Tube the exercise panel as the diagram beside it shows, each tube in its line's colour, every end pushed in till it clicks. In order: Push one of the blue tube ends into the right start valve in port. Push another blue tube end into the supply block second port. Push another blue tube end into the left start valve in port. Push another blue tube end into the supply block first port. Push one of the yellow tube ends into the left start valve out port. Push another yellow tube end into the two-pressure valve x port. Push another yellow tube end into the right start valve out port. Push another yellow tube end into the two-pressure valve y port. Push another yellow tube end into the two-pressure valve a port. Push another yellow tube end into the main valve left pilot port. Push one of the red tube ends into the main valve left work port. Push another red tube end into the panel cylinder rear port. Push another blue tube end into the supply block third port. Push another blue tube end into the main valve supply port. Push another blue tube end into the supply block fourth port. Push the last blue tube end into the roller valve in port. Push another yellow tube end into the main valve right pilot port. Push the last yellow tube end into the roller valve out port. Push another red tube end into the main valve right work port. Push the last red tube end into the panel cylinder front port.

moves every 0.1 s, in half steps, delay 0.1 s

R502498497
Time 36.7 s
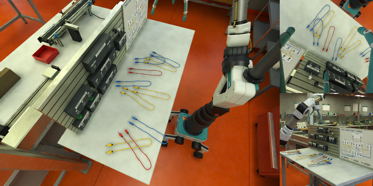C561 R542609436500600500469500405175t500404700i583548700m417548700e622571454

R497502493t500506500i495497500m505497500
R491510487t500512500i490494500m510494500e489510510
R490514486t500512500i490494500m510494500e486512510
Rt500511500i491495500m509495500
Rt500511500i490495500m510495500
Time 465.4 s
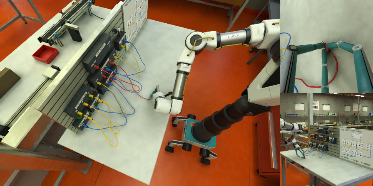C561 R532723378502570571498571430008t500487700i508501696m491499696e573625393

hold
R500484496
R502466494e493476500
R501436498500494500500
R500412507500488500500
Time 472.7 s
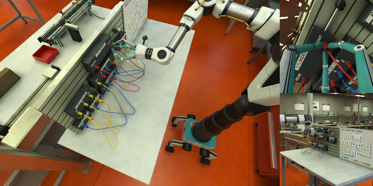C561 R464644406408514537513599495015t500485700i511506697m487505698e589598439

Rt500505498i493496498m508495498
R499498497t500513494i481489493m519488493
R498498499t500521490i472484487m528483486
R494498498t500523489i473485486m529483485
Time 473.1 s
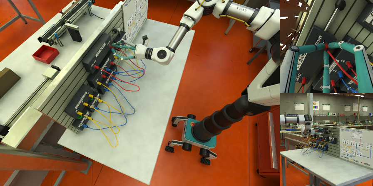C561 R464643406408514537513599495009t500491698i510505698m490506698e589598438

R490496501t500516493i480489491m522488490
R483496504t500514495i482489492m520488491
R477496507t500516494i478486490m523485489
R472496511t500519493i475484488m526483487
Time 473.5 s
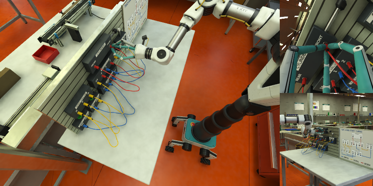C561 R463643406408514537513599495007t500493697i509506697m491506698e589598438

R469498511t500520492i474484487m527482486
R471498512i473484487m527483486
R479500508
R481500507
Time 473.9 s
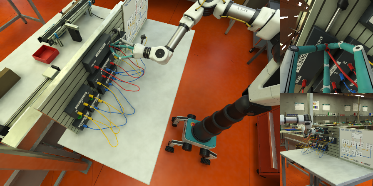C561 R462643406408514537513599495006t500493697i509505697m491506697e588598437

R492502502
R501502498
R507502497
R507502497
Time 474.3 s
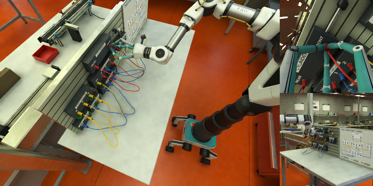C561 R462643406408514537513599495006t500493697i509505697m492506697e588598437

R507500497
R505500496
Rt500522491i473486487m527485487
hold
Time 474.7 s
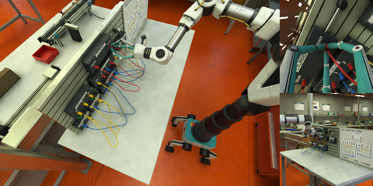C561 R462643406408514537513599495006t500492697i509504697m491505697e588598438

hold
Rt500513495i484491493m517490493
Rt500502499i497498499m503498499
Rt500499500i501500500m499500500
Rt500499500i501501500m499501500
Rt500499500i501501500m499501500
Rt500499500i502502500m498501500
Rt500491500i507504500m493504500
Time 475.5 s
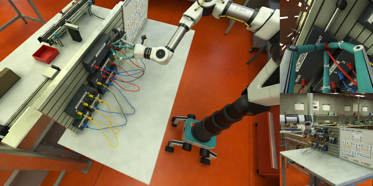C561 R462643406408514537513599495012t500489698i511506698m489507698e589599438

Rt500486501i508505501m492505501
Ri507504501m493504501
Rt500496501i504503501m496502501
R506494494
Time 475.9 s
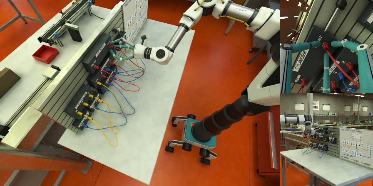C561 R463644406408514537513599495034t500475699i520511699m481512699e589599438

R515488491
R533478485
R554468478499500497500e516474520
R580462468497500493500e522460526
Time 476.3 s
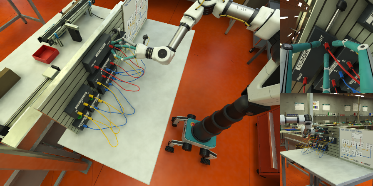C561 R466642405408514537513599495035t500476699i521512699m480512699e589598439

R610458454495500482500
R634464445489500472500
R647468440488500464500
R652474440485502460500e534444529
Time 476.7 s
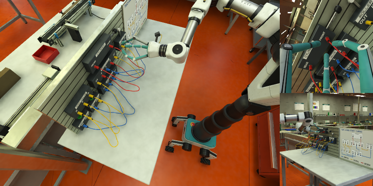C561 R484636398410525535523597490035t500476699i521512699m480512699e594590444

R653478438485502457500e529442518
R645480440485502457500e524444511
R631482446487500461500e522450507
R608486457490500467500e517462504
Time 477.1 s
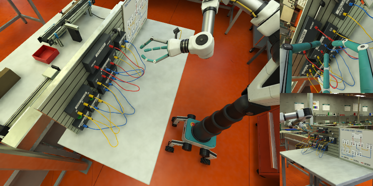C561 R509634388419548532545587482035t500476699i521512699m480512699e599581447

R581490466492502476500
R554492475495502482500
R529494485
hold
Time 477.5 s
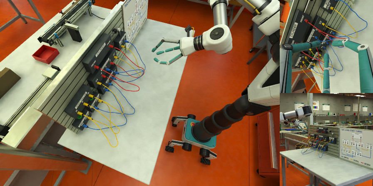C561 R523634382426560530556580478035t500476699i521512699m480512699e600575447

hold
hold
hold
hold
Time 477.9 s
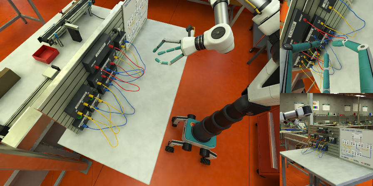C561 R524634382427561530557579477035t500476699i521512699m480512699e600575447

hold
R500498496
hold
hold
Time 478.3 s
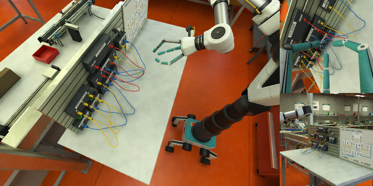C561 R524634382427561530557579477035t500476699i521512699m480512699e600575447

hold
hold
hold
hold
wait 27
done
